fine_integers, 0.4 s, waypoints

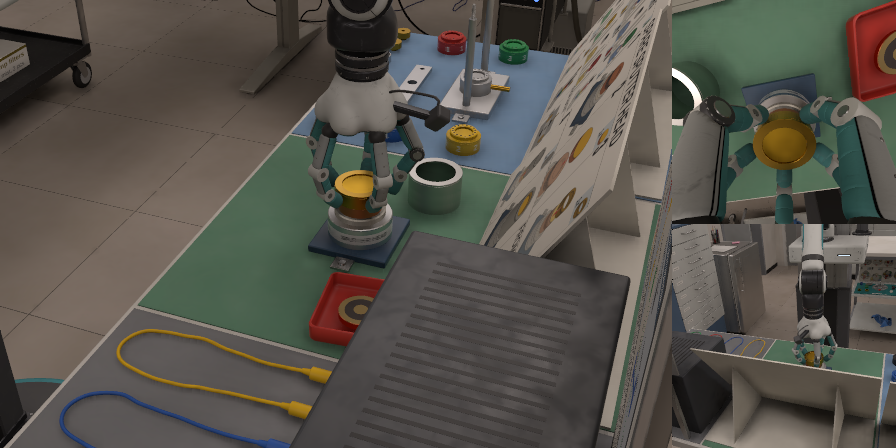R 621 99 79, 0 0 -100, -93 -38 0, 60, tips 0 -38 146, 37 -12 146, 23 31 147, -22 31 146, -36 -11 146. Base. Camera 902 -790 664, -27 78 -57, 95 33 -1
62123,9948,7901,26045,-17489,-33,6007,0,-3816,14631,3681,-1186,14634,2287,3064,14669,-2175,3081,14636,-3596,-1115,14650,0,0,0

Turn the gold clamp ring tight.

62105,9940,7881,28477,-13255,59,6526,0,-4128,14617,3883,-1282,14633,2336,3211,14669,-2388,3282,14634,-3869,-1225,14652,6,0,-1
